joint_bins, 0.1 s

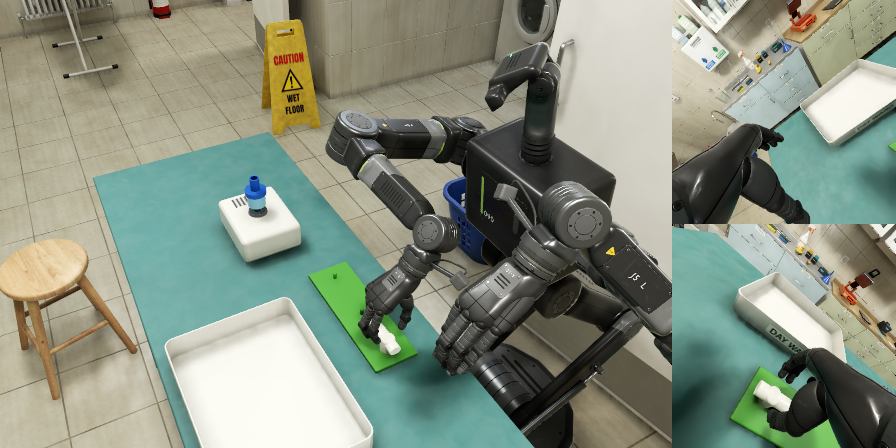R joints 116 2 -98 102 -110 85 -78, 448 103 64, 0 0 -100, 100 2 0, 47, tips 15 16 125, 24 78 125, 6 78 125, -10 40 66, -21 39 59. L joints 131 63 -75 94 89 -102 31, 468 356 316, 0 0 -100, -100 0 0, 96, tips 15 12 123, 21 -106 124, 4 -106 125, -13 -107 122, -28 -104 102. Torso joints 199. Base. Camera 881 755 966, -34 -70 -63, -89 45 -1

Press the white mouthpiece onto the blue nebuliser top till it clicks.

126 128 126 129 126 127 129 108 128 133 128 128 124 127 128 124 128 128 128 128 128 128 128 128 128 128 128 128 128 128 255 128 128 128 128 128 128 128 128 128 128 128 128 128 128 128 128 128 128 128
